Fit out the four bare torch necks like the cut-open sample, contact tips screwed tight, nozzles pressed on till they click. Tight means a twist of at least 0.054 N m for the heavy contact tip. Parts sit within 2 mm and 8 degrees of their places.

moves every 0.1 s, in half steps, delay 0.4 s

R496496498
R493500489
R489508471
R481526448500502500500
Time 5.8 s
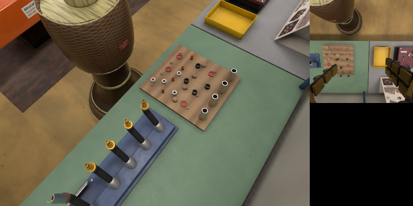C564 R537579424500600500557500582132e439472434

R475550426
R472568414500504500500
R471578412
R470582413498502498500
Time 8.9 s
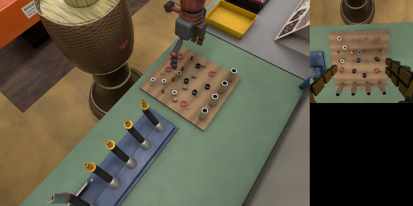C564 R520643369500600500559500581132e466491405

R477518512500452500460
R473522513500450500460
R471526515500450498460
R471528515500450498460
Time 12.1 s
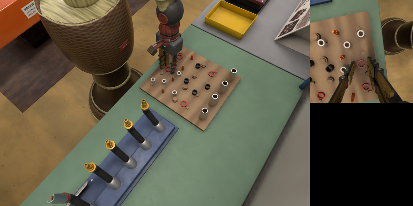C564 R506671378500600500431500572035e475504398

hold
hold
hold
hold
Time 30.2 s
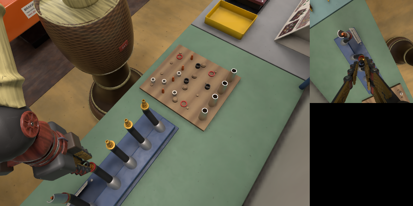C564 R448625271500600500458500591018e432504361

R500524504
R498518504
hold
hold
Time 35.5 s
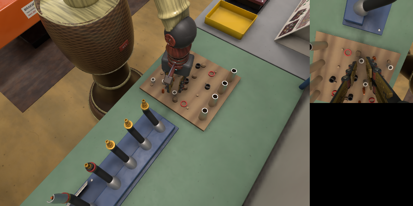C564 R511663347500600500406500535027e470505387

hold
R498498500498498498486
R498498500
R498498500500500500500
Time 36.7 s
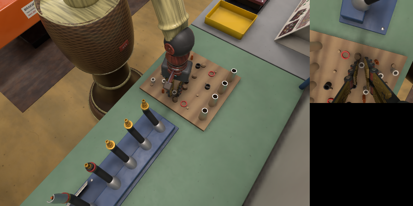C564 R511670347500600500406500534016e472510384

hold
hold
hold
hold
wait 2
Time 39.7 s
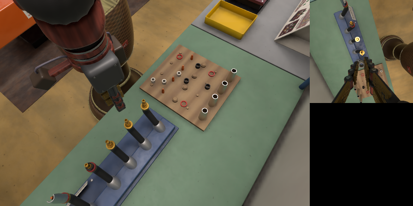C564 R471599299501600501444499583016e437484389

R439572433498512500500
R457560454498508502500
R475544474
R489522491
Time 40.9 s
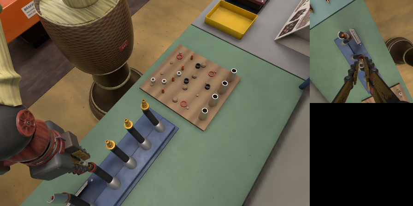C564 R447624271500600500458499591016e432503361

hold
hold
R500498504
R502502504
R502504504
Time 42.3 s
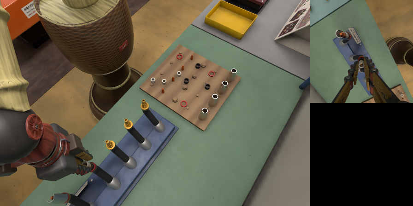C564 R448628271500600501458499591016e432505360

R500504502
hold
R500496504
hold
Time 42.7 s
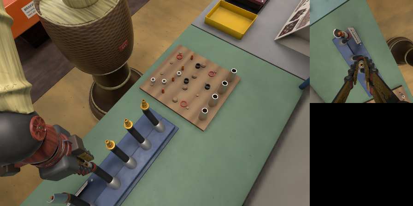C564 R448630271500600500458500591016e432506360

hold
hold
hold
hold
R500496502500500500515
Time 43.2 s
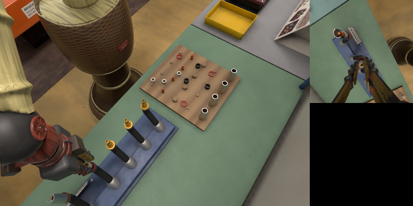C564 R448631271500600500458500591016e432506359

R500496502500500500511
hold
hold
R498496504
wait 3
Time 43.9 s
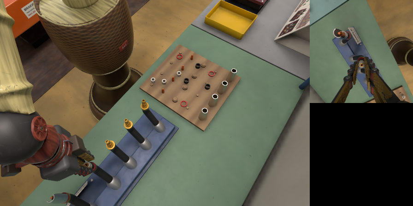C564 R448631271500600500458500591025e432506359

hold
hold
hold
hold
R501474506500496500493
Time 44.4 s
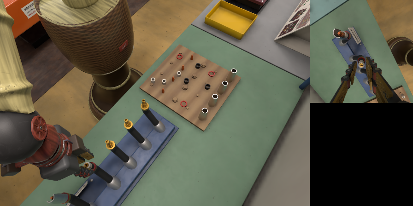C564 R448631271500600500458500591027e432506360

R505454512500492500500
R524444538500490500500
R543452572500490500500
R559460595500488500500
R564470602500486500500
R564482604502486500500
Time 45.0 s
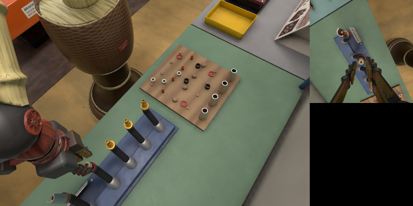C564 R449625272500600500455500589027e432503362

R566490602502486500500
R566498604504484500500
R566506606502484500500
R566514604502484500500
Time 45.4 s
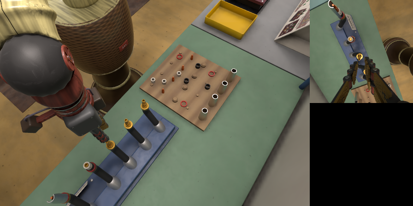C564 R463617294500600499446501584020e437491380

R564522604502484500500
R564532600502486500500
R562544597502486498500
R557560591502486498500
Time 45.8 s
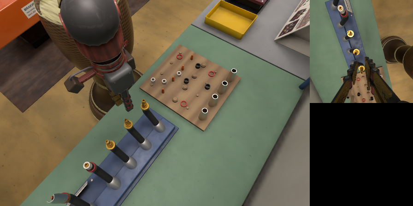C564 R475618313500600499438501578020e440487389

R550572584502486498500
R543586570502486498500
R536598557502488498500
R524604540502490498500
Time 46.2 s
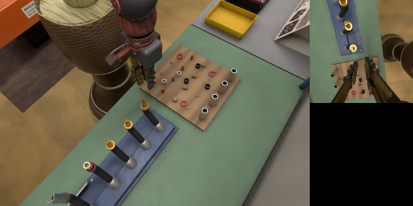C564 R490628336499600499429500570020e447487398

R514600525500490498500
R505578514
R501552508
R498524502500500498500
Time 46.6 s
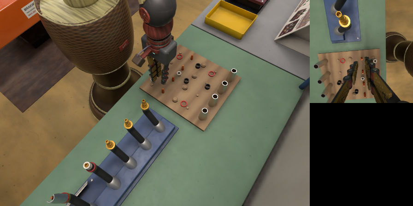C564 R498646347499600500423500564020e454492396

hold
hold
hold
hold
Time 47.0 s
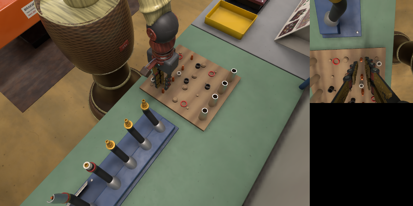C564 R499661350500600500421500561020e463501389

hold
R498498498
R498498498
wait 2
R500520500
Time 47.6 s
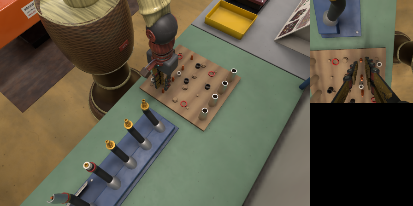C564 R499661350500600500421500561020e463502389

R500540500
R498546500
R500532500
R498516502
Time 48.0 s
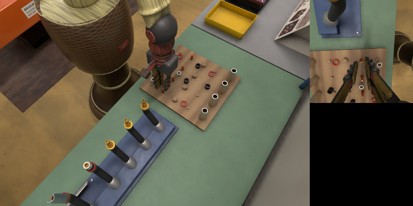C564 R499661350500600500421500561020e463502389

hold
hold
R498496500500500500480
hold
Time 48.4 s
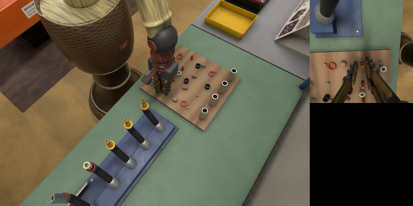C564 R500670349500600500421500561020e467508385

hold
hold
hold
hold
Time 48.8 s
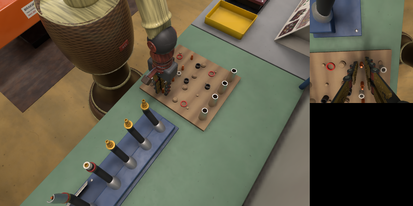C564 R499671349500600500421500561020e467508384

hold
hold
hold
hold
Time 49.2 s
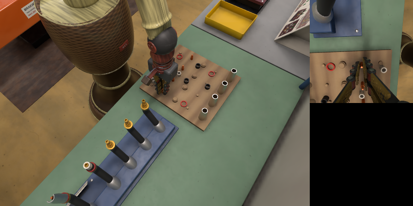C564 R499671349500600500421500561008e467508384

hold
hold
R498474500
R498448500
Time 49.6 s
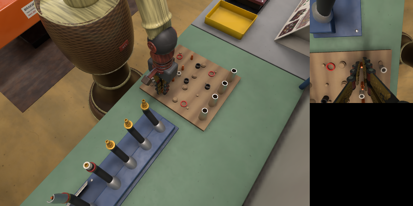C564 R499671349500600500421500561007e467508384

R496414498500504500500
R493392495500508500500
R488378483500512500500
R479378470502514500500
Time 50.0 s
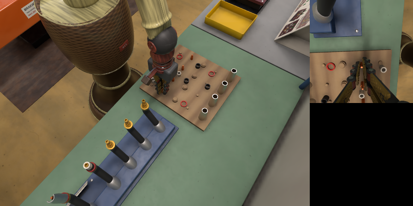C564 R500668349500600500421500561007e465505386

R469384453502514502500
R460394436502516502500
R448408421500516502500
R441422411500516502500
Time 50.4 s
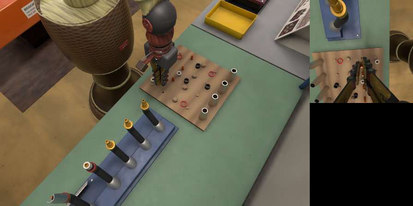C564 R498649348501600499424501565006e457494394

R435440404500516502500
R432452398500518502500
R430464394498518502500
R427476392498518502500
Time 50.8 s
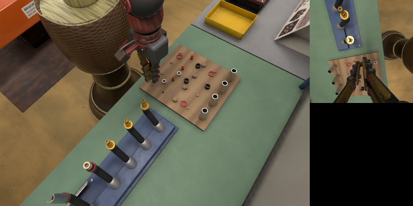C564 R489625333501600500433500574006e444485398

R425486393498516502500
R425496393498516502500
R427504392498514500500
R430512394498514500500
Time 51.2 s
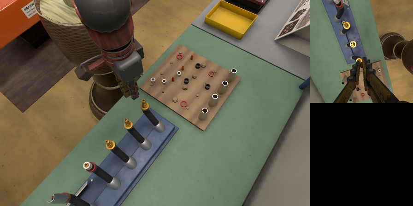C564 R477616314501600501442500581006e440486391

R432522400496512502500
R437530410496510502500
R454532436
R472528462
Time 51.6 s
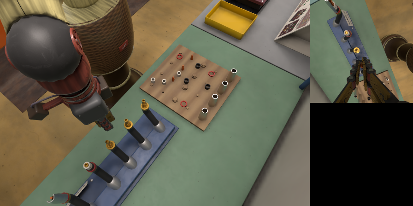C564 R461615291501600501451499587006e436492377

R489516487
hold
hold
R498498502500502500500
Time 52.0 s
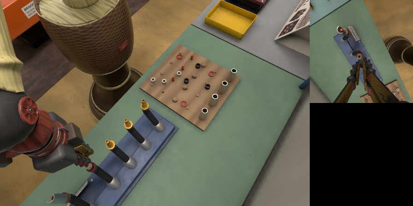C564 R448622271500600501458499591006e432503362

hold
hold
hold
hold
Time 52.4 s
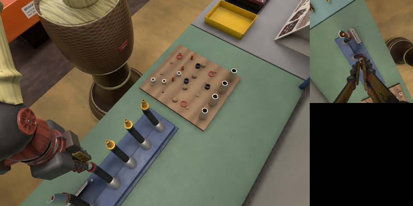C564 R448624271500600500457500590006e432503362

R501494506
R501494506
hold
R500496504
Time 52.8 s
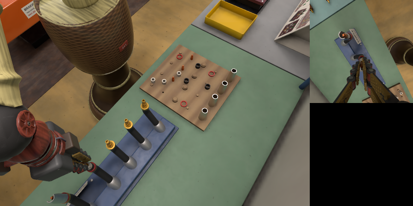C564 R447624270500600500458500591006e432503361

hold
hold
hold
R498500502
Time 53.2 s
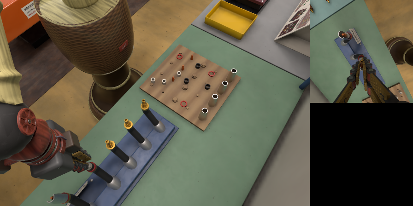C564 R448624271500600500458500591006e432503362

R498502502
R498506502
R500506504
R500508504
R500506504
R500496504
hold
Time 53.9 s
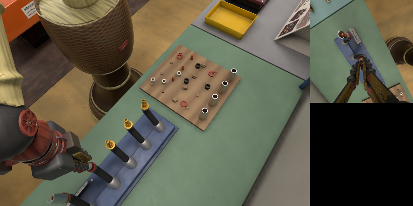C564 R448625271500600500458500591006e432504361

hold
hold
hold
hold
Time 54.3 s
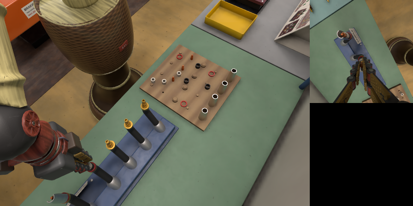C564 R448626271500600500458500591006e432504361

R498496504500544500500
R498496504500590500500
R498496504500610500500
R498496504502610500500
R498496504500610500500
R501496506500612500500
